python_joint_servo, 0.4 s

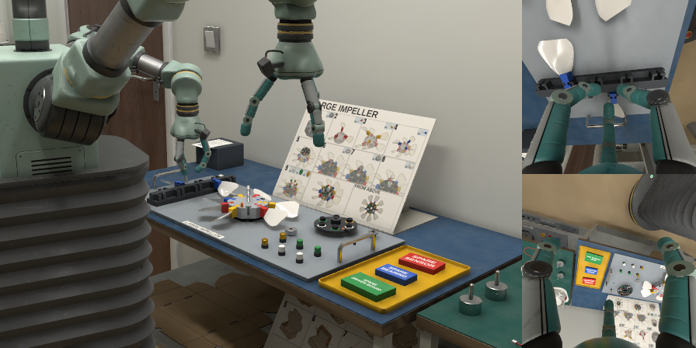R joints -17 132 25 111 -79 93 95, 389 -347 342, 0 0 -100, 0 100 0, 142, tips 0 -82 147, 71 41 147, -71 41 147. L joints 105 58 -119 109 -116 87 -117, 457 342 98, 2 5 -100, -79 -62 -4, 28, tips 0 22 146, 19 -11 146, -19 -11 146. Torso joints 356. Base. Camera -177 -1342 584, 43 86 -27, 89 -45 0
right.servo_j([-0.290, 2.312, 0.432, 1.941, -1.379, 1.631, 1.654])
right.gripper.move(0.142)
right.move_thumb(0.000, -0.082, 0.147)
right.move_index(0.071, 0.041, 0.147)
right.move_middle(-0.071, 0.041, 0.147)
left.servo_j([1.832, 1.007, -2.083, 1.911, -2.025, 1.515, -2.040])
left.gripper.move(0.028)
left.move_thumb(0.000, 0.022, 0.146)
left.move_index(0.019, -0.011, 0.146)
left.move_middle(-0.019, -0.011, 0.146)
torso.move(0.356)
base.move(0.000, 0.000, 0.000)

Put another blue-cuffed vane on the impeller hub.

right.servo_j([-0.293, 2.313, 0.432, 1.938, -1.378, 1.631, 1.653])
left.servo_j([1.827, 1.129, -2.137, 1.860, -2.020, 1.471, -2.311])
left.move_index(0.020, -0.011, 0.146)
